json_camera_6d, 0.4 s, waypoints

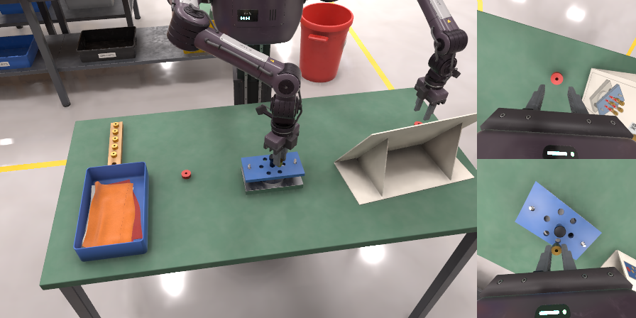R 127 1 1231, 1 70 72, 67 -54 52, 19. L 672 -171 1463, 1 70 72, 31 68 -67, 46. Base. Camera 1872, -1 -70 -72
{"right": {"position": [0.127, 0.001, 1.231], "rotation": [-0.744, -0.474, 0.471, 0.668, -0.536, 0.516], "gripper": 0.019}, "left": {"position": [0.672, -0.171, 1.463], "rotation": [0.951, -0.228, 0.207, 0.308, 0.679, -0.667], "gripper": 0.046}, "base": [0.000, 0.000, 0.000]}

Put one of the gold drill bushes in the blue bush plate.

{"right": {"position": [0.132, 0.015, 1.244], "rotation": [-0.744, -0.470, 0.475, 0.668, -0.537, 0.515], "gripper": 0.000}, "left": {"position": [0.671, -0.171, 1.464], "rotation": [0.951, -0.229, 0.206, 0.308, 0.680, -0.666], "gripper": 0.046}, "base": [0.000, 0.000, 0.000]}
